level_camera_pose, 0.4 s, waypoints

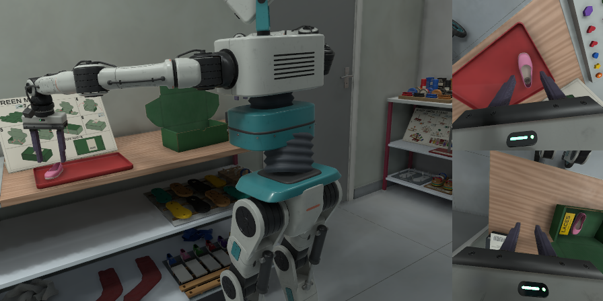R 58 221 1668, -3 100 4, -83 0 -56, 40. L -640 336 1183, -10 99 13, -99 -9 -10, 67. Base. Camera 1253, -2 28 96, 100 6 0
R515555667497600504417500444040 L340584546490599513401491490067 B500500500

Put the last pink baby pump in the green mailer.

L340595546490599513401491491067
